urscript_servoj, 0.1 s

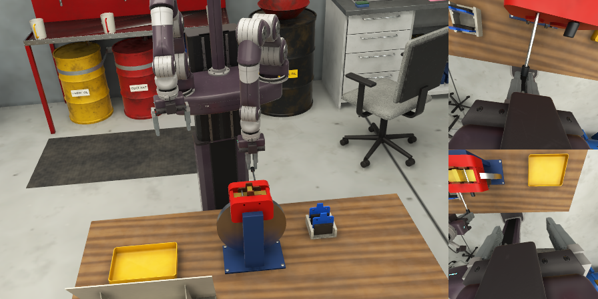R joints 12 2 14 126 0 39 -12, 331 -249 506, 0 0 -100, 0 -100 0, 94. L joints -33 38 26 114 4 1 20, 314 25 285, 0 0 -100, -16 -99 0, 13. Torso joints 933. Base. Camera 1743 -353 1311, -83 16 -54, 23 97 -6
servoj([0.2147, 0.0282, 0.2394, 2.1969, 0.0003, 0.6781, -0.2148]) # right
rq_move(0) # right
servoj([-0.5705, 0.6635, 0.4622, 1.9827, 0.0662, 0.0259, 0.3411]) # left
rq_move(218) # left
set_torso([0.933])
set_base([0.000, 0.000, 0.0000])

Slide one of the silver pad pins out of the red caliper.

servoj([-0.5717, 0.6633, 0.4607, 1.9838, 0.0650, 0.0276, 0.3434]) # left
rq_move(167) # left
set_base([0.000, 0.000, 0.0001])
